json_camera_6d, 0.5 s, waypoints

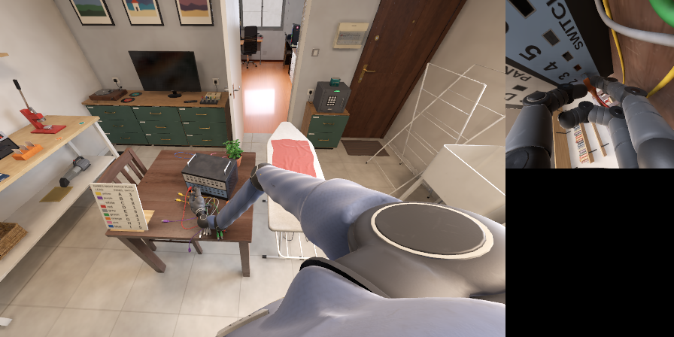R -395 152 1166, -48 -53 70, -46 83 31, 0, tips 0 -15 168, 15 9 177, -15 -25 119. Base. Camera 1730, 0 -72 -69
{"arm": {"position": [-0.395, 0.152, 1.166], "rotation": [0.746, 0.167, 0.645, -0.458, 0.831, 0.315], "gripper": 0.000, "thumb": [0.000, -0.015, 0.168], "index": [0.015, 0.009, 0.177], "middle": [-0.015, -0.025, 0.119]}, "base": [0.000, 0.000, 0.000]}

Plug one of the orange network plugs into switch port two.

{"arm": {"position": [-0.393, 0.151, 1.168], "rotation": [0.745, 0.166, 0.647, -0.459, 0.831, 0.315], "gripper": 0.000, "thumb": [0.000, -0.009, 0.165], "index": [0.015, -0.003, 0.171], "middle": [-0.015, -0.025, 0.119]}, "base": [-0.001, 0.000, 0.000]}
